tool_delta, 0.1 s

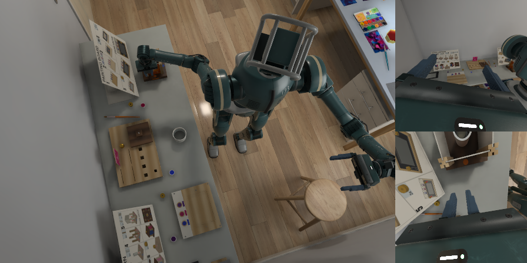R -243 1407 796, -1 100 0, 98 1 22, 22. L 548 994 161, -99 7 -9, -7 24 97, 110. Base. Camera 1571, 2 95 30, 100 -3 0

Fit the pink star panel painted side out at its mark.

R445466501500500499500 L500500500 B500500500
